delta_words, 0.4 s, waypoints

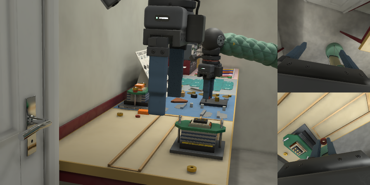R 271 261 1317, 0 100 1, 59 0 81, 21. L 44 101 490, 0 100 0, 28 0 96, 110. Base. Camera 422, 1 19 98, 100 -4 0

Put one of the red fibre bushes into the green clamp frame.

R right 16 down 7 near 155 tipnear 1 ccw 18 tipright 1 close 21 L down 1 near 2 tipaway 0 B500500500
